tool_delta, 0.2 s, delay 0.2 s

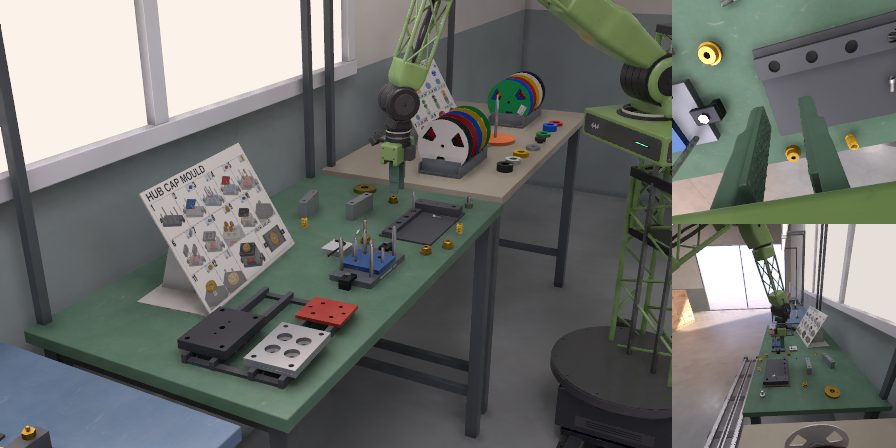R 150 666 1898, 0 100 0, 48 0 88, 26. Base. Camera 788, -1 37 93, 100 2 0

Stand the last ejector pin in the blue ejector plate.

R506600506500500500500 B500500500
